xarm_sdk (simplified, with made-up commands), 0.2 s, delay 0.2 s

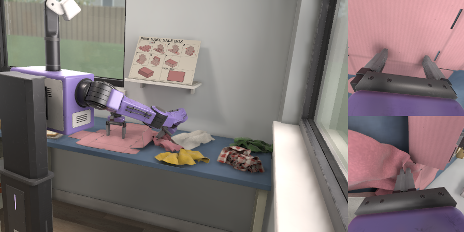R 631 -219 37, 4 66 -75, -28 73 62, 3. L 539 31 15, 0 0 -100, -19 98 0, 94. Base. Camera -895 -1071 629, 87 43 -25, 46 -89 7
right.set_servo_cartesian([631.3, -218.6, 37.4, 140.3, 12.1, -168.9])
right.set_gripper_position(24)
left.set_servo_cartesian([539.2, 31.4, 14.8, -180.0, 0.2, -169.1])
left.set_gripper_position(849)
base.move(0.0, 0.0, 0.0)

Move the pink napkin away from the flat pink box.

right.set_servo_cartesian([633.3, -199.6, 39.1, 146.7, 9.3, -168.9])
right.set_gripper_position(2)
left.set_servo_cartesian([538.7, 32.1, 2.8, -180.2, -0.1, -169.1])
left.set_gripper_position(850)
